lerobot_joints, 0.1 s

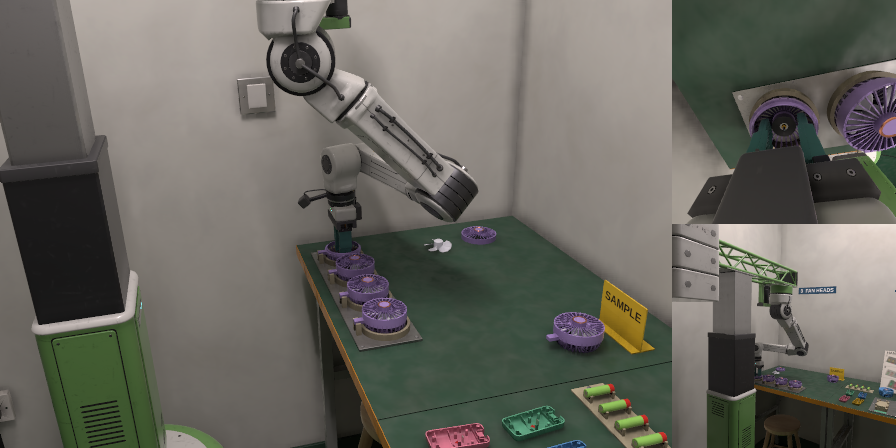R joints 14 46 -110 114 -137 93 -72, 454 277 30, 0 0 -100, -1 -100 0, 38. Torso joints 529. Base. Camera 129 -1095 672, 20 90 -38, 97 -24 -4
{"j1.pos": 13.5, "j2.pos": 46.2, "j3.pos": -110.3, "j4.pos": 114.0, "j5.pos": -137.4, "j6.pos": 93.0, "j7.pos": -72.0, "grip.pos": 40, "t1.pos": 529.4, "forward.pos": 0.0, "left.pos": 0.0, "turn_left.pos": 0.0}

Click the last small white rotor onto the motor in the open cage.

{"j1.pos": 13.2, "j2.pos": 46.7, "j3.pos": -109.5, "j4.pos": 115.0, "j5.pos": -136.6, "j6.pos": 94.0, "j7.pos": -71.5, "grip.pos": 40, "t1.pos": 529.4, "forward.pos": 0.1, "left.pos": 0.0, "turn_left.pos": 0.0}
